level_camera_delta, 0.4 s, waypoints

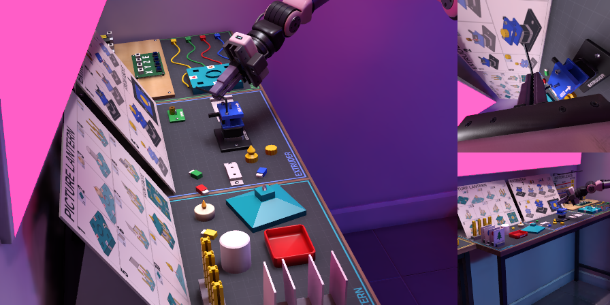R -66 649 1444, -65 46 -60, 33 89 32, 3. Camera 763, -3 48 88, 100 7 0

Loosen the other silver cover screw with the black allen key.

R493502494502473499497
